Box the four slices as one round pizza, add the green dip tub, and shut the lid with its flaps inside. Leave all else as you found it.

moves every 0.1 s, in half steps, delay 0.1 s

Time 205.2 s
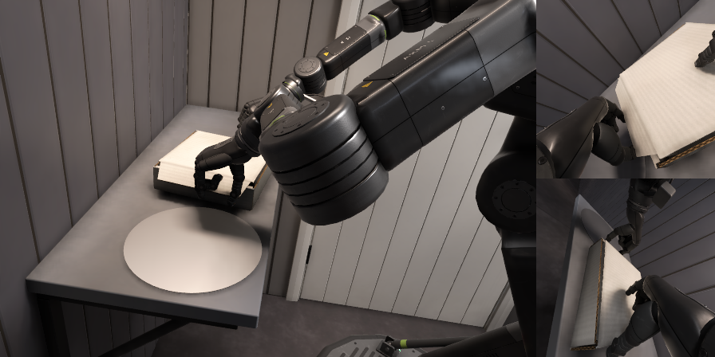C528 R503594466460592502440476423069t511484621i516593627m506544574r490540566l479539560e596513510 L490599416499600500598501478029t514483625i515422625m506457574r490460566l479461560e522536333

R510492496485498513500t506510503i501500500 L507474508t505500500i502502500
R510492496485500513500t507511504i499508499 L507474508
R506490498484504512500t508511504i498510498 L505474506i501502500
R502490496481510509500t509511504 L505474506
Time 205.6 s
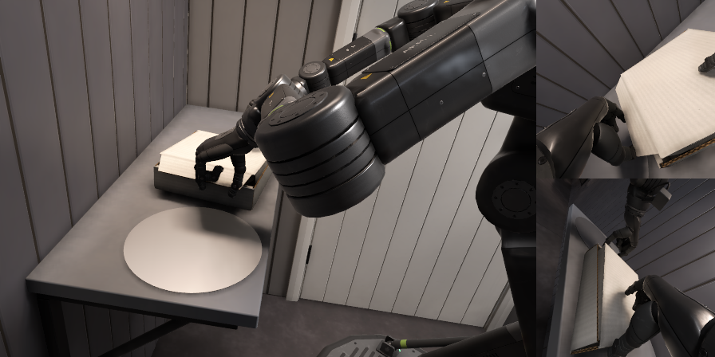C528 R505593467454588492443464426069t511486622i516596626m506544574r490540566l479539560e603522514 L490594417499600500598501478029t514483625i516423625m506457574r490460566l479461560e520534332

R500492494484510506500t509512504i499504499 L506480510t505499500
R501496492490506504500t510512504 L509486516
Rt511513504 L511492522t506499500
L511494525
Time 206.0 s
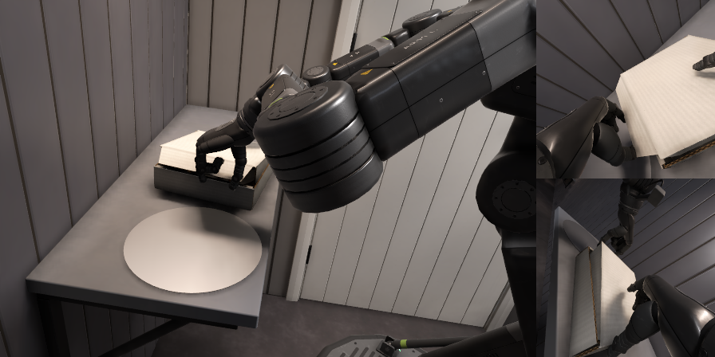C528 R504592467451586488440457432070t511488623i515603625m506544574r490540566l479539560e606525514 L490591418499600500598501478028t514483624i515423625m506457574r490460566l479461560e520534334

Rt511513504 L510496523
Rt509511503 L510498521i500502500
Rt508509502 L508500512509500498500
L504500505523500493500i499500500
